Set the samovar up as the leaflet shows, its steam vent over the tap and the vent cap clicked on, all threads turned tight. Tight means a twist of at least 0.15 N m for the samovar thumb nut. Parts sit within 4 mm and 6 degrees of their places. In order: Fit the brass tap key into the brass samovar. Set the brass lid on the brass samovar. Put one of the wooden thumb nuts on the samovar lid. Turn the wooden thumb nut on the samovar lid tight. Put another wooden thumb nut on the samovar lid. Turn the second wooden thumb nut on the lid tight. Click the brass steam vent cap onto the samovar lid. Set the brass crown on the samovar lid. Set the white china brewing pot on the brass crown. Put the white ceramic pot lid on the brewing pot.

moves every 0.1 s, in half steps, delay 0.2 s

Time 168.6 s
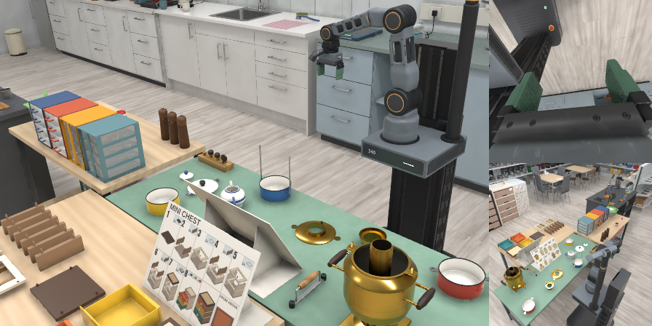C527 R586672794500600500434500575094e639599734

hold
B504500497
B513500489
B525499478
B537499467
R498500499 B547498460
B554498454
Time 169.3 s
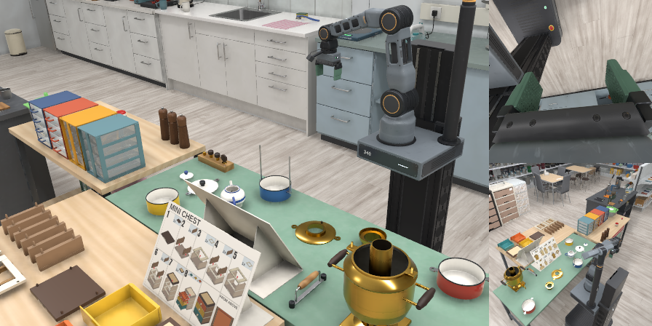C527 R582672792500600500439500579094e631599728

B560497450
B562497448
B562497448
B558497452
B552498457
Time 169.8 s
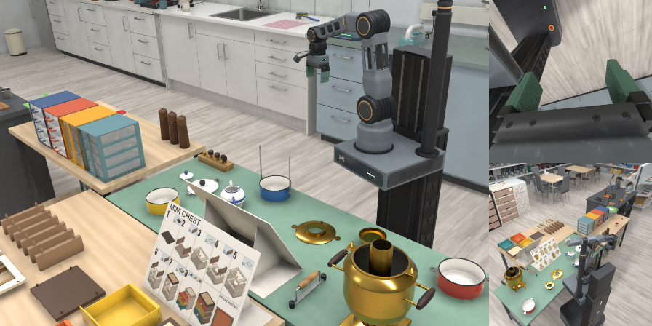C527 R568672787500600500455500589094e604599715

B543498465
B533499473
B521499484
R502500501 B509500495
hold
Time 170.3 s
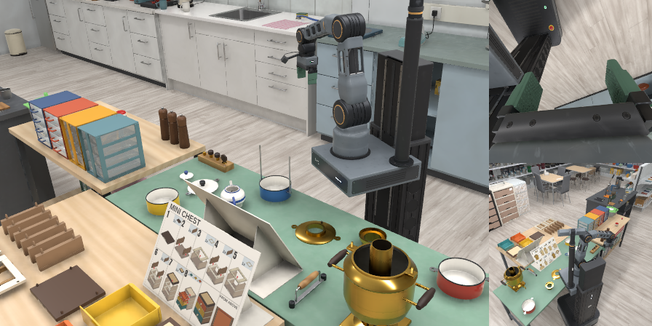C527 R557672785500600500467500594094e585599709

hold
hold
hold
hold
R484510500500498500460 B500500500
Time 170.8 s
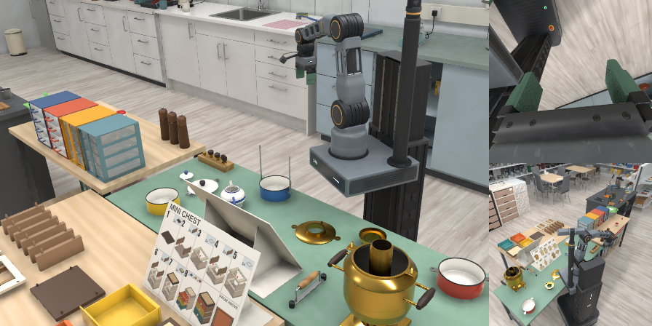C527 R557672785500600500467500594094e584599709

R463522499499496502460
R436538500499492502460
R416550500500490503500
R409558499499490504460
R407560498499490504464
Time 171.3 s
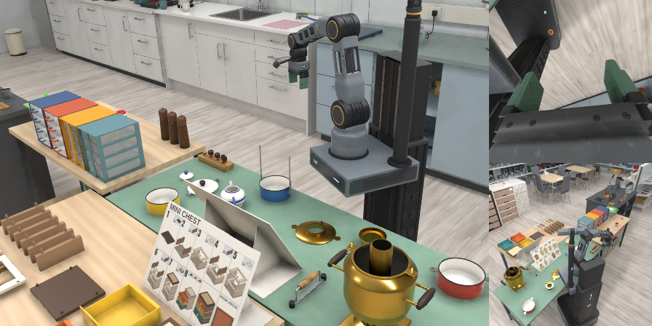C527 R544679785499600499462500592082e580601715

R409562499499490504500
R409564499499488504500
R410566498498488503500
R412566499498490503500
R412568499499490504500
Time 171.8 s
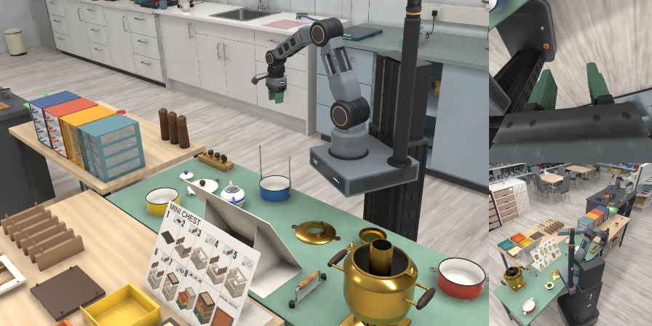C527 R519697785497600497452501588046e566608727

R414570499499488504500
R414572499499488504500
R416572500499490504500
R416574500499490504500
R419574499499488504500
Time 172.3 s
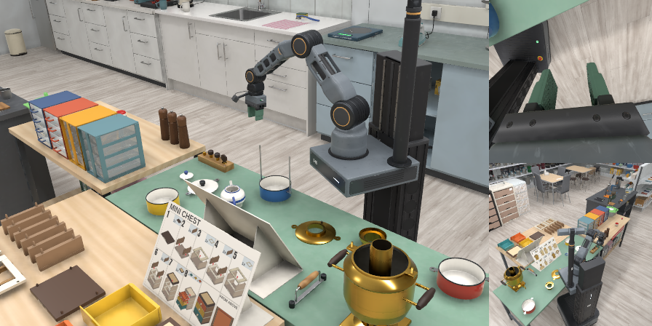C527 R495716785494600495443501582046e548622737

R419576499499488504500
R419576499499490504500
R422576499498490503500
R427572498498490503500
R444558499500492503500
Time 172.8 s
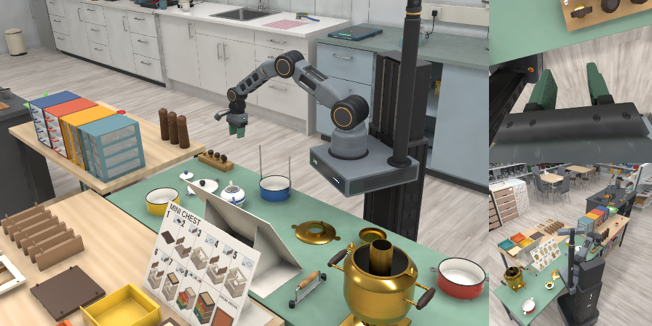C527 R473737786493599492435501576046e533645743

R463538499500494503500
R482518501
hold
hold
hold
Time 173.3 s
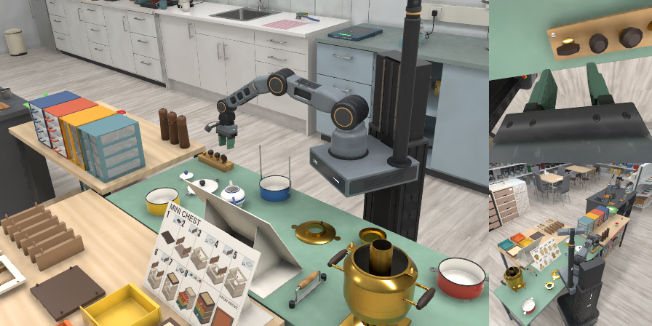C527 R464746786491599492432500573046e527658744

R493524492
R488548486500498500500
R490552490
R497544498
R500540500
R501538498
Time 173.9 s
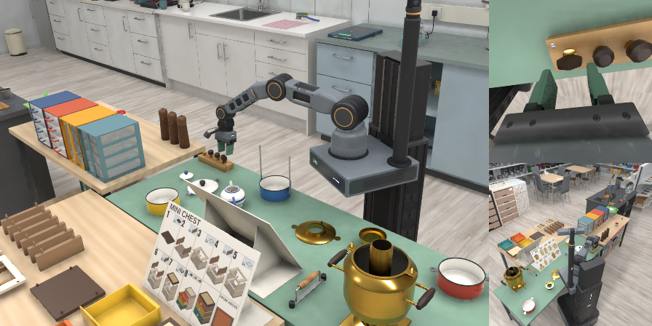C527 R462755784492599492431500573046e525666744

R501524498
hold
hold
R500500500502500501460
R500500500502500501460
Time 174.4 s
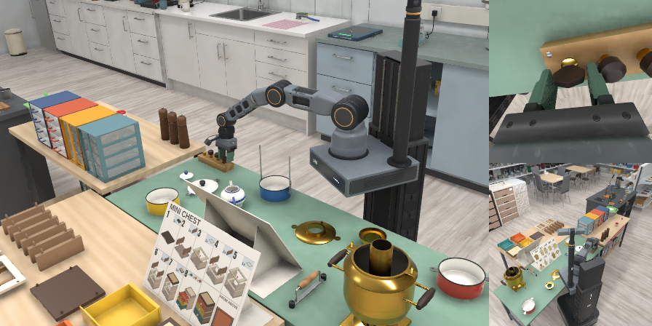C527 R462762783491599492431500573046e525670744

R500500500500500500460
hold
R500500500500500500490
R500500500500500500490
R500500500500500500490
